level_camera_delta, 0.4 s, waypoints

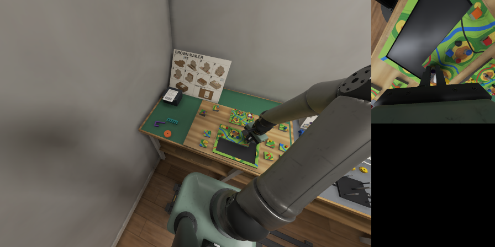R 371 673 318, 0 100 0, -40 0 92, 12. Base. Camera 725, 0 84 55, 100 0 0

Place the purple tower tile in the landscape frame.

R500502501500501500511 B500500500
